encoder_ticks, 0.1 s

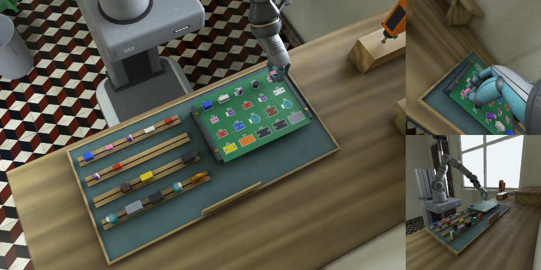R joints -75 21 -39 118 -32 20 69, 438 241 68, 0 0 -100, 100 0 0, 6, tips 13 29 104, 20 48 105, 6 47 105. Torso joints 538. Base. Camera 778 -122 796, -34 17 -92, 44 90 1
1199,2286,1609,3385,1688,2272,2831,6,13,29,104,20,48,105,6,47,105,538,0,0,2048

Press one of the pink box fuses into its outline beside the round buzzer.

1197,2288,1606,3389,1686,2267,2834,0,14,42,100,18,42,103,5,41,102,538,0,0,2048
